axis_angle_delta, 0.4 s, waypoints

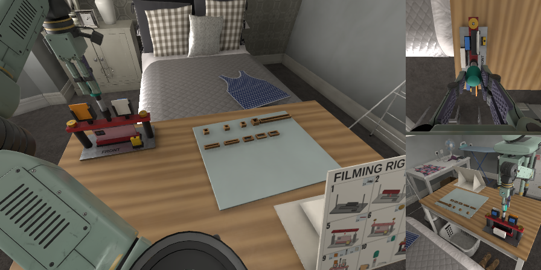R 768 225 268, 0 -1 -100, -100 -2 0, 30. Base. Head -12 46. Camera 235 -16 531, 68 -14 -72, -20 -98 0

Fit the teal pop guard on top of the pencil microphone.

position: 0.0 0.0 -2.2; gripper: 4.0
base: 0.0 0.0 0.0
